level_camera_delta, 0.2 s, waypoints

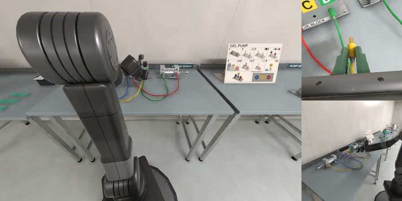R -47 336 666, 25 68 69, 94 0 -33, 14. Base. Camera 416, 0 63 77, 100 0 0

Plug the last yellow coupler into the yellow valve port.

R478510527500481501486 B500500500
